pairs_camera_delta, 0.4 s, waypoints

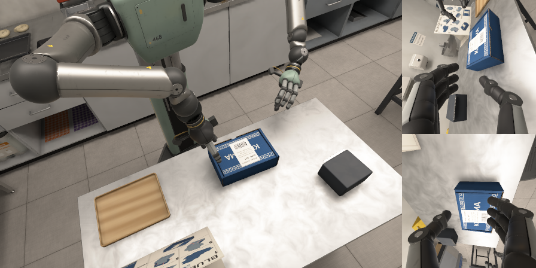R 41 55 819, 38 61 70, -35 -61 71, 69, tips 0 -44 145, 23 43 147, 0 43 147, -23 43 147. L 313 -115 938, -39 90 -19, -9 17 98, 39, tips 0 29 145, 23 -28 147, 0 -28 147, -23 -28 147. Base. Camera 867, -11 -59 -80

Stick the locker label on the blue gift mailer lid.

R: position x=-53 y=+8 z=-27 rotation rx=+2.1 ry=+3.8 rz=-4.3 grip=+1 thumb thumb_x=+0 thumb_y=+0 thumb_z=+0 index index_x=+0 index_y=+0 index_z=+0 middle middle_x=+0 middle_y=+0 middle_z=+0 ring ring_x=+0 ring_y=+0 ring_z=+0 | L: position x=-2 y=+0 z=-1 grip=-1 thumb thumb_x=+0 thumb_y=+0 thumb_z=+0 index index_x=+0 index_y=+0 index_z=+0 middle middle_x=+0 middle_y=+0 middle_z=+0 ring ring_x=+0 ring_y=+0 ring_z=+0 | base forward=+0 left=+0 turn_left=+0.0
